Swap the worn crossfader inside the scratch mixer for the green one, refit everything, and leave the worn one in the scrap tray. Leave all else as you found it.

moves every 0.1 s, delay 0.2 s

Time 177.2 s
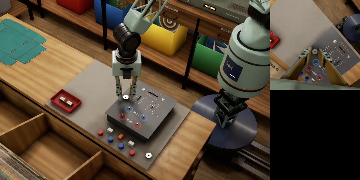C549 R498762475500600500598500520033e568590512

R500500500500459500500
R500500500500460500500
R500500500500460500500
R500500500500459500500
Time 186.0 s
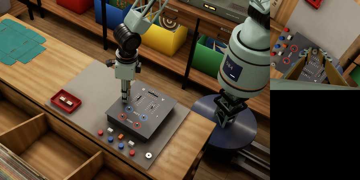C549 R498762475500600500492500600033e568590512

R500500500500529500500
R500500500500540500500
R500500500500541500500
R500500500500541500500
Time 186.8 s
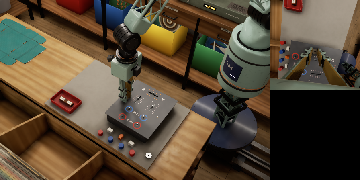C549 R498762475500600500571500571024e568590512

R500500501500541500500
R500500501500541500500
R500500500500540500500
R500500500500540500500
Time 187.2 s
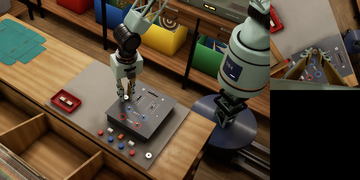C549 R498762475500600500597500524024e568590512

R500500501500541500500
R500500501500541500500
R500500501500541500500
R500500500500540500500
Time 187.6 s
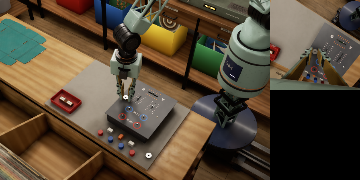C549 R498762475500600500593500463024e568590512

R500500500500540500500
R500500500500541500500
R500500501500541500500
R500500501500541500500
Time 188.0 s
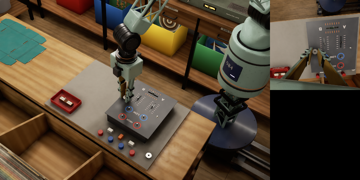C549 R498762475500600500548500412024e568590512

R500500500500541500500
R501500500500540500500
R500500500500540500500
R500500500500541500500
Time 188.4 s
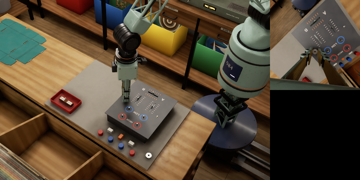C549 R498762475500600500488500401024e568590512

R500500500500541500500
R500500500500541500500
R500500500500540500500
R500500500500540500500
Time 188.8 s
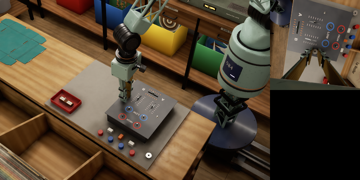C549 R498762475500600500439500421024e568590512

R500500500500541500500
R500500500500541500500
R500500500500540500500
R500500500500540500500
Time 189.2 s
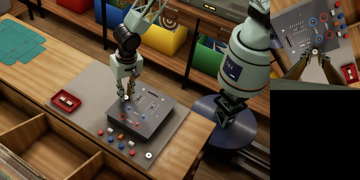C549 R498762475500600500404500471024e568590512

R500500500500541500500
R500500500500541500500
R500500500500541500500
R500500500500541500500
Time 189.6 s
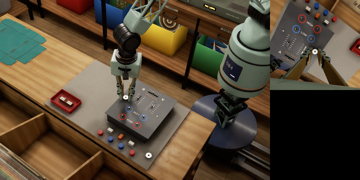C549 R498762475500600500405500532024e568590512

R500500500500533500500
R500500500500516500500
R500500500500504500500
hold
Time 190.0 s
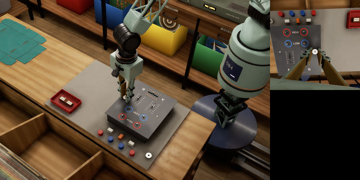C549 R498762475500600500434500575024e568590512

hold
R500500500500483500510
R500500500500466500509
R500500500500459500500
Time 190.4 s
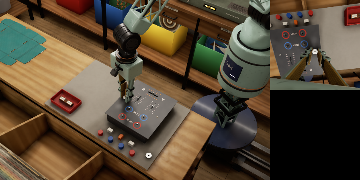C549 R498762475500600500428500569024e568590512

R500500500500459500500
R500500500500459500500
R500500500500459500500
R500500500500459500500
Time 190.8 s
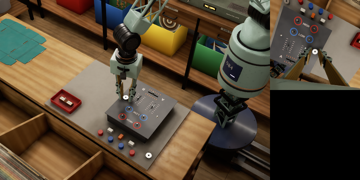C549 R498762475500600500401500514033e568590512

R500500500500460500500
R500500500500460500500
R500500500500459500500
R500500500500459500500
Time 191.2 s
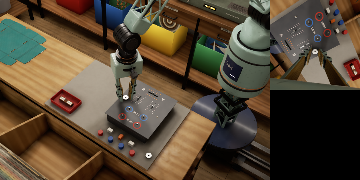C549 R498762475500600500415500448033e568590512

R500500500500459500500
R500500500500460500500
R500500500500460500500
R500500500500459500500
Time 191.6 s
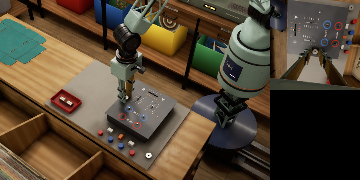C549 R498762475500600500461500408033e568590512

R500499500500459500500
R500499500500460500500
R500500500500460500500
R500501500500460500500
